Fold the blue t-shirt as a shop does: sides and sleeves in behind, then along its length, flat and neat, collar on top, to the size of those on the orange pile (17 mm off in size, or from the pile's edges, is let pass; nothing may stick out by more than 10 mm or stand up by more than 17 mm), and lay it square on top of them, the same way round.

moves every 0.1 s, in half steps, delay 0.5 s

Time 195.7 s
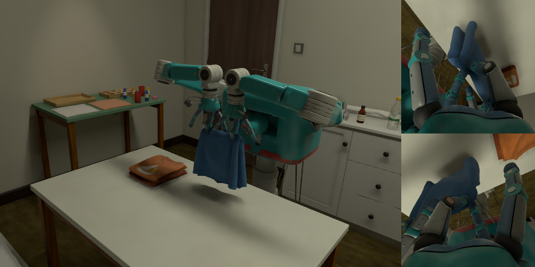C519 R509597551500600500543500590000t500494623i576500622m500506626r424500622e462552605 L531597529500600500458500409002t500508622i579500621m500493624r415500618e588556486

hold
hold
hold
R479496478495500503500 L482496476495500503500
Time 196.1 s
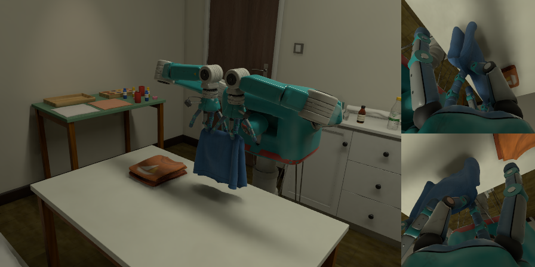C519 R509597551499600500543500590000t500494623i576500622m500506626r424500622e462552605 L531597529500600500458500409002t500508622i579500621m500493624r415500618e588556486

R460496451491500504500 L460498451491500504500
R452500441491498504500 L454498441491500504500
R453500443490498506500 L456498442490500506500
R457496446490500506500 L459498445490500506500
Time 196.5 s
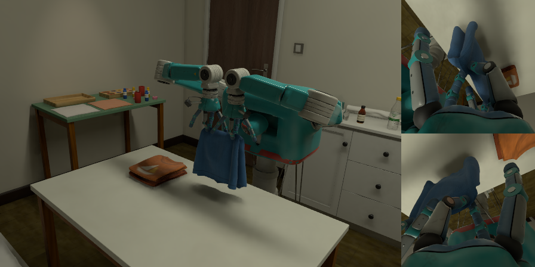C519 R509597551500600500543500590000t500494623i576500622m500506626r424500622e462552605 L531597529500600500458500409002t500508622i579500621m500493624r415500618e588556486

R459496447490500506500e508502488 L460498449488498505500
R460498449488498505500e507500490 L462498450488498505500
R462498452488498505500 L464498451490500506500
R465498455490498506500 L467500454490500506500
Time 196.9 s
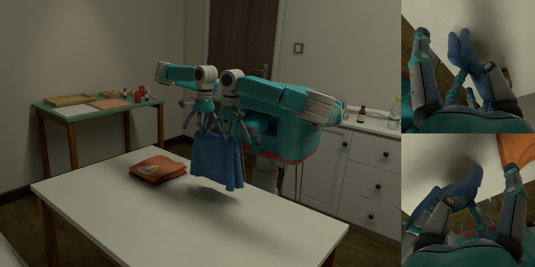C519 R502597542498600495543505590000t500494623i576500622m500506626r424500622e462553604 L524597520498600495458495410002t500508622i579500621m500493624r415500618e587556487

R467498455490500506500 L467500455488500505500
R469500456490500506500 L469500456488498505500
R467500455490500506500 L469502456490498506500
R465504453490500506500 L467504454492500506500
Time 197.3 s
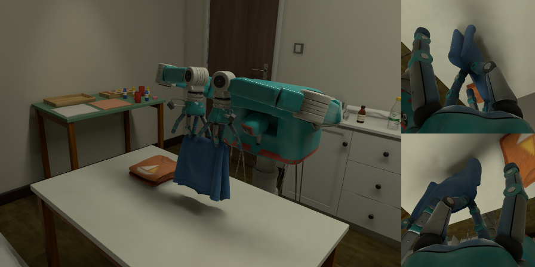C519 R492597530495599488542513590000t500494622i576500622m500506626r424500622e463554601 L515597508495599488458487410002t500508623i579500621m500493624r415500618e584557488

R465506453490500506500 L467506454490500506500
R469508456490498506500 L469510456491500504500
R470510460490498506500 L472510459491500504500
R472510465491500504500 L475512464491500504500
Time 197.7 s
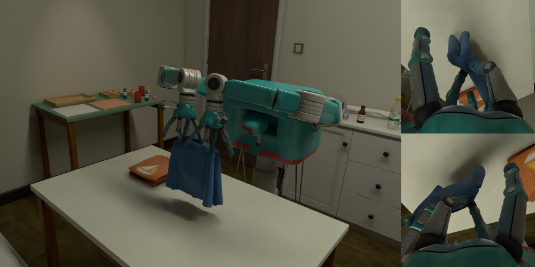C519 R486597520492598482541520589000t500494622i576500622m500506626r424500622e465556598 L508598499492598481459479411002t500508623i579500621m500493624r415500618e581557490

R479510471491500504500 L479510469490500506500
R485510479491500504500e503502497 L485510479490500506500
R493510488493500504500e499500502 L493510488493500504500
R501508498e495508503 L499510498
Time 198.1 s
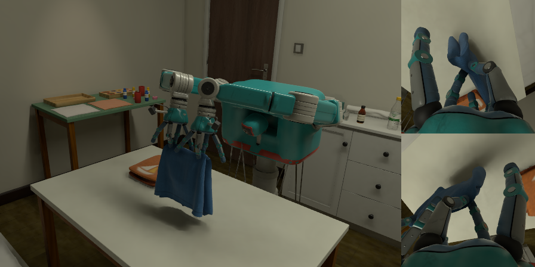C519 R477599508488596474540528587000t500494622i576500622m500506626r424500622e468559593 L499600487488596474460472413002t500508623i579500621m500493624r415500618e577559493

R507510506e493510502 L505508505
R511508511e492502506 L511508511
R516508517502500499500 L519508516502500499500
R519506520 L519508520
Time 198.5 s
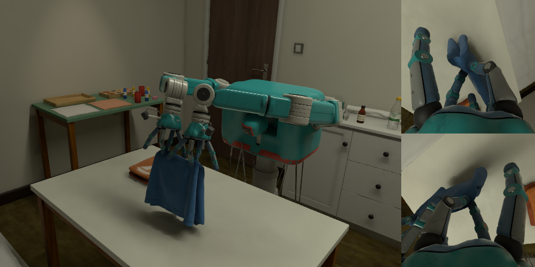C519 R472603502486594468539535585000t500494622i576500622m500506626r424500622e470562591 L494603480485593468461464415002t500508623i579500621m500493624r415500618e574561494

R521508520502500499500 L521508522502500499500
R523510523 L523508523
R523510523502500499500 L523508523502500499500
R522508525 L522508525504500499500
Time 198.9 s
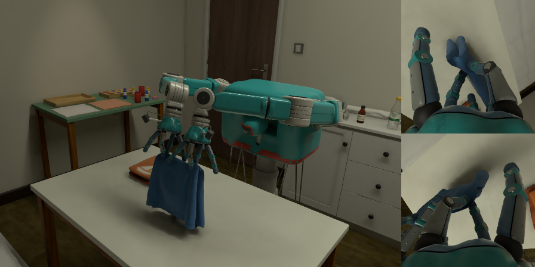C519 R472606502485593467539537585000t500494622i576500622m500506626r424500622e469563592 L494606480484593466461463416002t500508623i579500621m500493624r415500618e575562493

R525506528502500499500 L524506527
R527506530502500499500 L527506530502500499500
R528508533502500499500 L529506531
R530508533502500499500 L528508533502500499500
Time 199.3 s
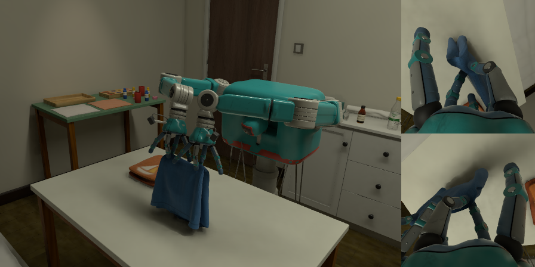C519 R477608506486594468539535585000t500494622i576500622m500506626r424500622e466563594 L499608485485594468461465415002t500508623i579500621m500493624r415500618e578562490

R529508531502500499500 L527508530
R527510528502500499500 L525510528502500499500
R525510528502500499500 L524510527
R522510527 L522510527
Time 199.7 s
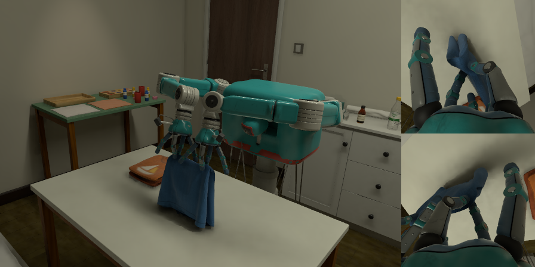C519 R482610512486594470539533586000t500494622i576500622m500506626r424500622e464563597 L504611490486594470461467414002t500508623i579500621m500493624r415500618e582563488

R522510525 L522510525
R523510523e496496507 L523510523
R521512522 L521512522
R519512522 L519512522
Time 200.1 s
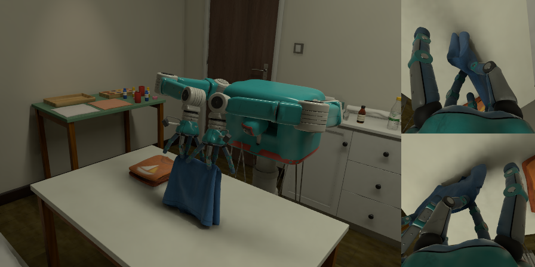C519 R488613518487595471540532586000t500494622i576500622m500506626r424500622e462564599 L510613497487595471460469414002t500508623i579500621m500493624r415500618e585564486

R519514522 L517512521
R519514520 L517514519
R516512517 L516514517
R509506511 L509506511
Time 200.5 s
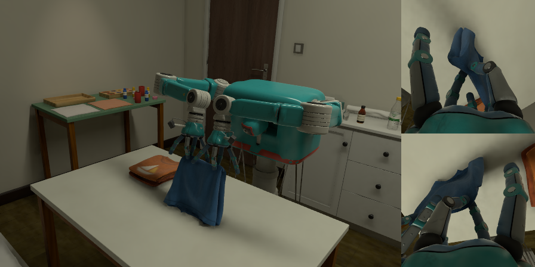C519 R492615523487595472540531586000t500494622i576500622m500506626r424500622e461564601 L514616502487595472460469414002t500508623i579500621m500493624r415500618e587565484

hold
hold
L501496502
hold
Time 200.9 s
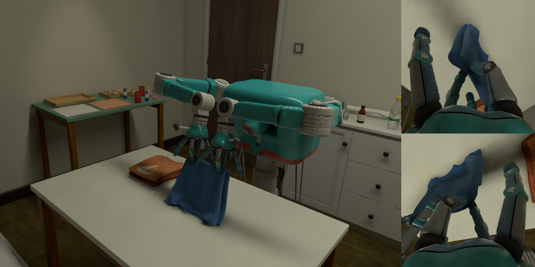C519 R496619528487595472540531586000t500494622i576500622m500506626r424500622e460565602 L518620506487595472460469414002t500508623i579500621m500493624r415500618e587566484

hold
hold
R503496503
hold
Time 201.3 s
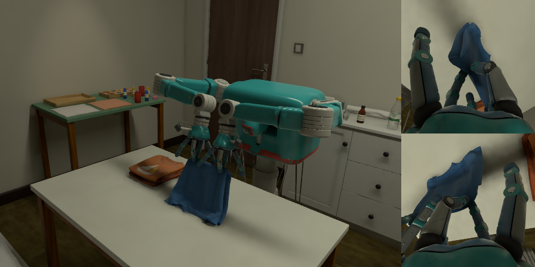C519 R497620529487595472540531586000t500494622i576500622m500506626r424500622e460565602 L519621508487595472460469414002t500508623i579500621m500493624r415500618e587566484

hold
hold
hold
R511510513 L511510511
R521520522498500499500 L520520524498500501500
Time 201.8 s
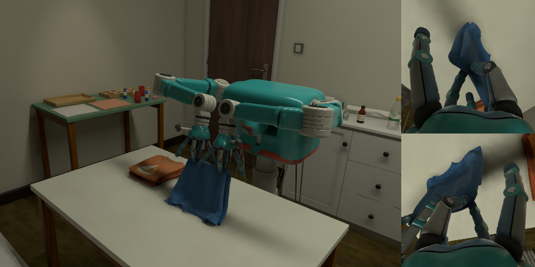C519 R497620529487595472540531586000t500494622i576500622m500506626r424500622e460565602 L519621508487595472460469414002t500508623i579500621m500493624r415500618e587566484

R524524527 L524524527
R522524527 L524526527
R522526525498498501500 L522526525498500501500
R523526523 L520526524
R522526525498500499500 L520526524
R522528525498500499500 L520528524498500499500
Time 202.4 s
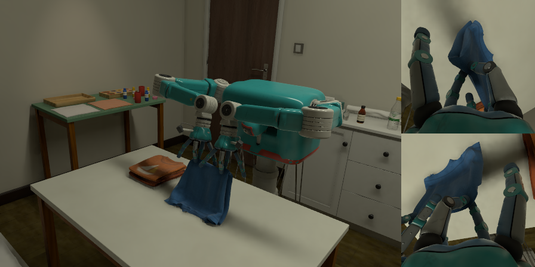C519 R499623532487595471540531586000t500494622i576500622m500506626r424500622e459566603 L521623510487595471460468414002t500508623i579500621m500493624r415500618e588568483

R520528524498500501500 L520528524498500501500
R521528522498500501500 L521528522498498501500
R521530522 L521530522498500501500
R521530522498500501500 L521532522498500501500
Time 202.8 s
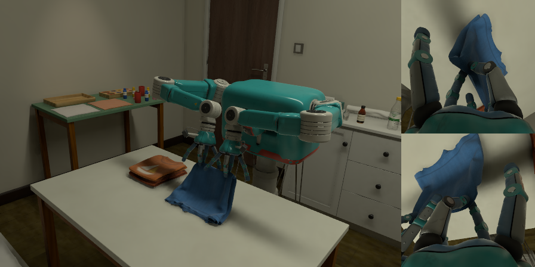C519 R504629537486594470539533586000t500494622i576500622m500506626r424500622e458569603 L526629515486594470461467414002t500508623i579500621m500493624r415500618e587571483

R519530522 L519530522498500501500
R517530521498500501500 L517528519
R516528519 L514526516498500501500e490516507
R515524514 L512526516e490510506
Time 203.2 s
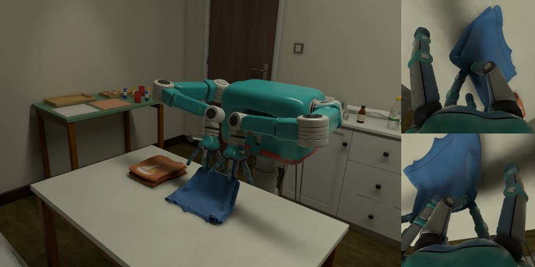C519 R508636542486594468539535585000t500494622i576500622m500506626r424500622e458573602 L530636520485594468461465415002t500508623i579500621m500493624r415500618e586575483

R513522512 L511524513e492516506
R511522513 L511522511
R509520511 L511520511
R509520511 L509520511
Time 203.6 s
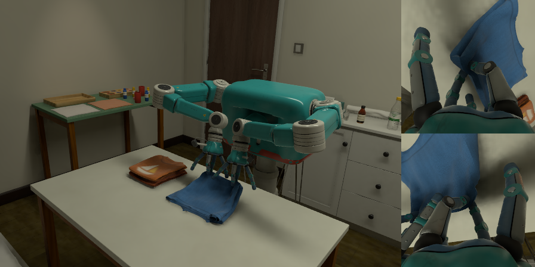C519 R512642545485593467539536585000t500494622i576500622m500506626r424500622e459579601 L534643524485593467461464415002t500508623i579500621m500493624r415500618e584580484

R508518508 L508518508
R507516506 L507516506
R503508505
L501500502
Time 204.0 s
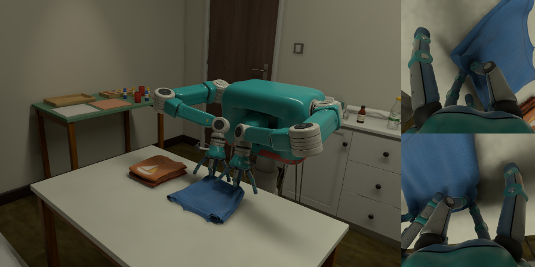C519 R515649549485593466539537584000t500494622i576500622m500506626r424500622e460583600 L537650527484593466461463416002t500508623i579500621m500493624r415500618e582583486

hold
hold
hold
Rm500472480 Lm500524483
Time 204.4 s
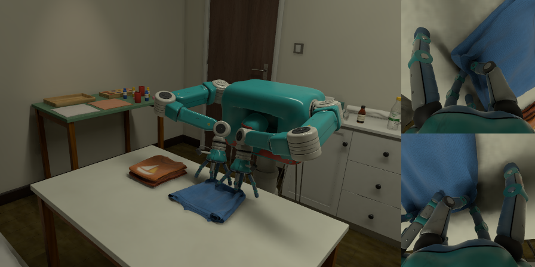C519 R516653550485593466539537584000t500494622i576500622m500506626r424500622e460586599 L538654529484593466461463416002t500508623i579500621m500493624r415500618e582586486

Rt500507494i505500497m500482486r495500497 Lt500492494i504500497m500515489r497500498
R501498502t500493499i514500492m500502495r488500493 L501498502498500499500t500505499i512500492m500497497r492500494
R503498505t500483501i514500492m500518499r482500488 L503498505t500514500i513500492m500484499r493500495
Rt500481502i511500493m500518498r484500489 L503496505t500516501i511500492m500482500
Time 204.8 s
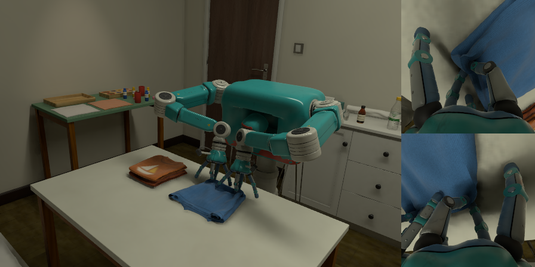C519 R516654551485593466539537584000t500494622i576500622m500506626r424500622e460587600 L538654529484593466461463416002t500508623i579500621m500493624r415500618e582587486

R505496505i509500493m500518499r489500492 L503496505i509500493m500483501r497500497
R504496507t500495500i507500494m500508499 L504496507502500499500t500505501m500492501r497500497
R504496507i506500495m500503500 L506494508r497500497
R506492510502500499500t500501500 L506490510502500499500t500499500r493500494
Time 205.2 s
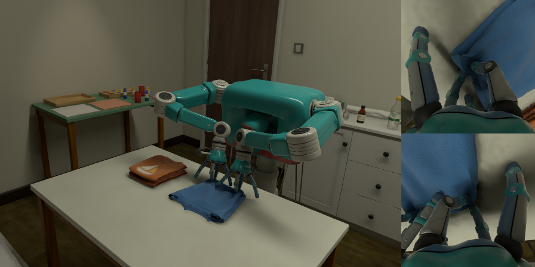C519 R516654551485593466539537584000t500493621i580500620m500507625r421500620e460587600 L538654529484593466461462416003t500509622i582500619m500493623r413500616e581587486

R508486515505500497500 L507486512505500497500m500501500
R506482514507500498500 L506482514507500498500
R507480512507500498500 L507480512505500497500r498500498
R504476507507500498500 L504478507505500497500
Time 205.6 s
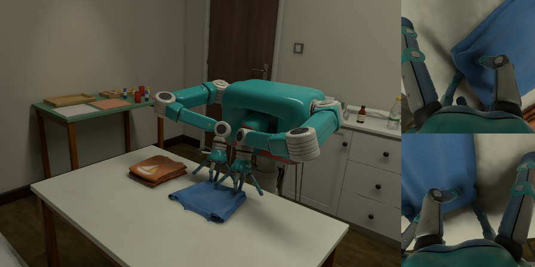C519 R517654552485593466539537584035t500475623i593500611m500524623r404500609e460587600 L539654530485593466461463416035t500525623i595500609m500476623r409500613e581587487

R502472501507500498500 L499474502507500498500
R498466493507502496500 L497466495509502498500
R493462488507502496500 L494460490509502496500
R490460483507500496500 L490460485507500496500
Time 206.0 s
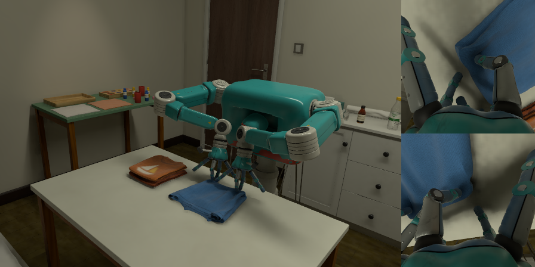C519 R518652554486594469539534585034t500476623i596500608m500524623r404500609e460585600 L540652533486594469460467414035t500524623i597500608m500476623r404500609e581586487

R487464480507502496500 L487464480507500496500
R486474477507502498500 L486474475507502496500
R484484477507502498500 L484484475507504496500
R476490475507502496500 L483490470507504496500
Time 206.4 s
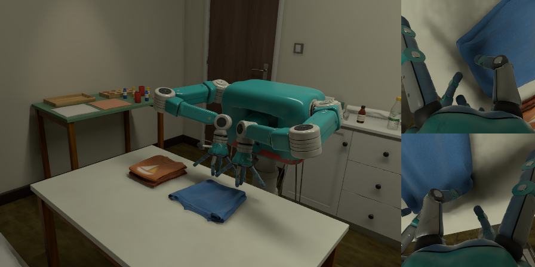C519 R518647555488596474540529587034t500476623i597500608m500524623r404500609e460581600 L540648533488596474460471413034t500524623i597500608m500476623r404500609e583583485

R468492472507504496500 L481492464507502496500e520492489
R463494469507504498500 L477494456507502498500
R457494467507504498500 L474494453507502498500
R453494466507504498500 L472494451507504496500
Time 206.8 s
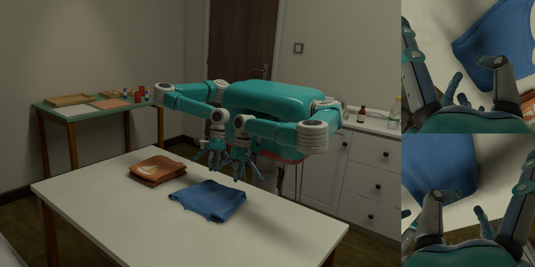C519 R515639550491598480542522588034t500476623i597500608m500524623r404500609e460576600 L538640529491598480458478412034t500524623i597500608m500476623r404500608e587579483

R451494466507504498500 L473496449507504496500
R452496464507502498500 L473496447507502498500
R454496464505502495500 L473496449507502498500
R458496465505504495500e507498491 L474496453507504496500
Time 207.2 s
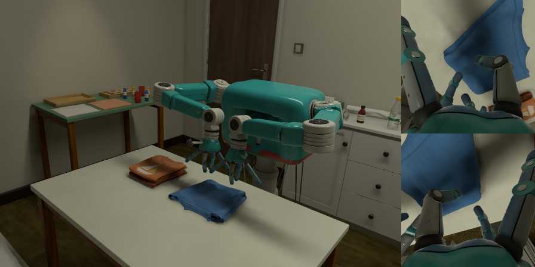C519 R509638544493599486545515588034t500476623i597500608m500524623r404500609e459575601 L533638521494599486455485412034t500524623i597500608m500476623r404500608e591578481

R460498466507504498500 L475496456507504496500
R465498468506502500500 L476498460505502497500
R469498469504502499500 L475500464504502499500
R469498469502504499500 L474500468502502499500
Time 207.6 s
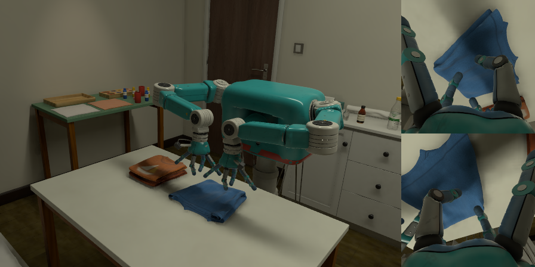C519 R500637538495600492547509588034t500476623i597500608m500524623r404500609e459576601 L527638511496600492453491412034t500524623i597500608m500476623r404500608e593578480

R471502469505504497500 L476502468503502497500
R473504472505502497500 L475504470505502497500
R475504472504502499500 L475506472505502497500
R477506471504502499500 L474506474504502499500
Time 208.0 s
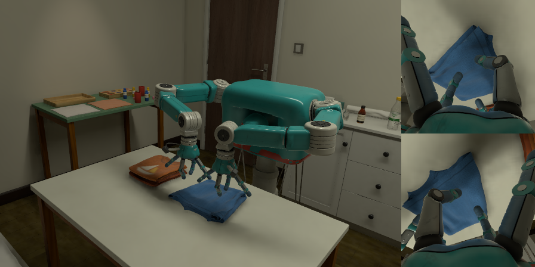C519 R490637529499600498549502587034t500476623i597500608m500524623r404500609e462576597 L521638500499600498450498413034t500524623i597500608m500476623r404500608e591579481

R479506471502502499500 L475506478502502499500
R488502484 L485504487502502499500
hold
L502496501
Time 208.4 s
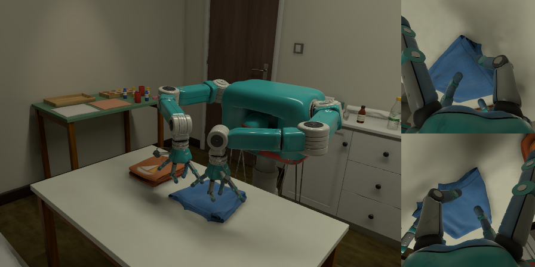C519 R483638522501600502551498586034t500476623i597500608m500524623r404500609e466578592 L515639492501600501449502414034t500524623i597500608m500476623r404500608e586581483

hold
R500496500
hold
R501500502t500497500m500503500 L502498501t500503500m500497500
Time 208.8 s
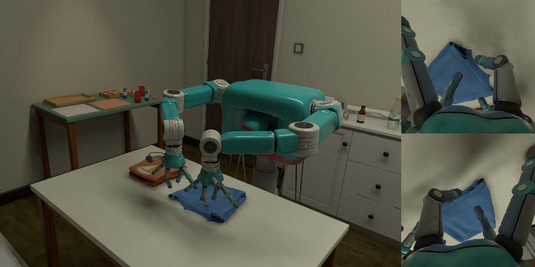C519 R479640517503600504552495585034t500476623i597500608m500524623r404500609e471580587 L509641488503600505448506415034t500524623i597500608m500476623r404500608e580582487

R501504504 L504502501498500501500
R500508506 L505508504
R500512506m500501500 L505510504
R500514506 L508512502498500501500
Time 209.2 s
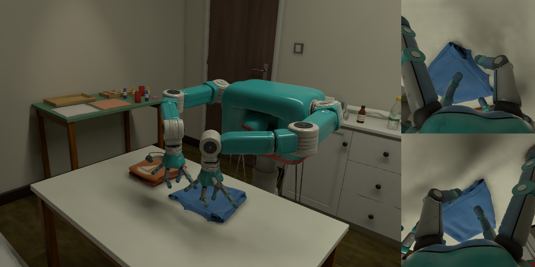C519 R479640517503600504552495585034t500476623i597500608m500524623r404500609e471580587 L509641488503600505448506415034t500524623i597500608m500476623r404500608e581582487

R500514506 L508512502
R502516507 L507514504498500501500
R500518506 L507514504498500501500
R500518508 L508516502498500501500
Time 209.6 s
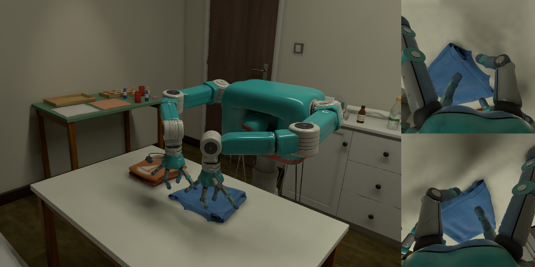C519 R479641517503600504552495585039t500474623i597500608m500527623r404500609e470581588 L510642488503600504448504415039t500526623i597500608m500474623r404500608e581583486

R500518508 L510516503497500503500
R500518508 L510516503497500503500
R500518508499500502500e497504503 L508516502498500501500
R500518508 L508516502498500501500
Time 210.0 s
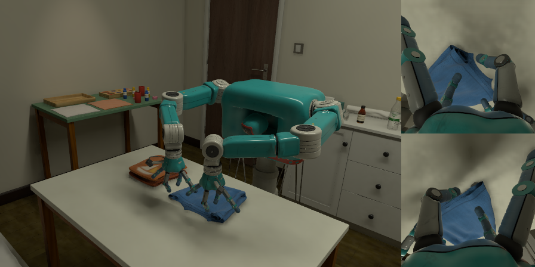C519 R479645518503600504552495585040t500473623i597500608m500527623r404500609e469583589 L511645488502600502448503415040t500527623i597500608m500474623r404500608e583584485

R500516506 L507514504498500501500
R500516506 L508512502498500501500
R500514506 L508510502498500501500
R500510506 L506510502498500501500
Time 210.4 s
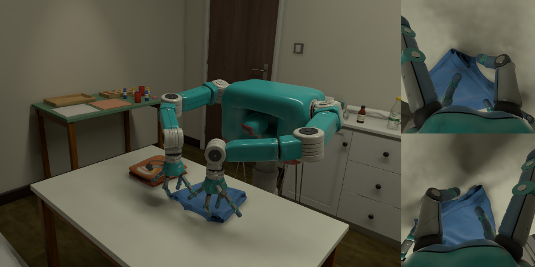C519 R478650520503600504552495585040t500473623i597500608m500527623r404500609e469586590 L513649488500600500448500415040t500527623i597500608m500474623r404500608e585586484

R501508504 L506508502498500501500
R501506504 L503504503
hold
L502500501
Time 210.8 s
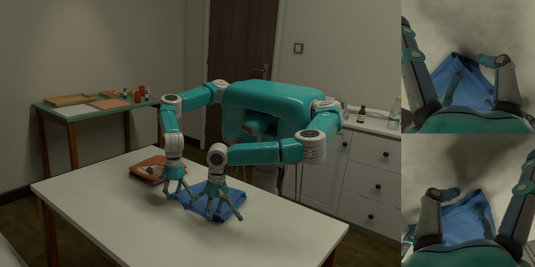C519 R478654521502600504552496585040t500473623i597500608m500527623r404500609e468587590 L514653489499600498448498415040t500527623i597500608m500474623r404500608e586588484

L502498501
hold
hold
R503500503t500505500m500495500 L503500503502500501500t500495500m500504500
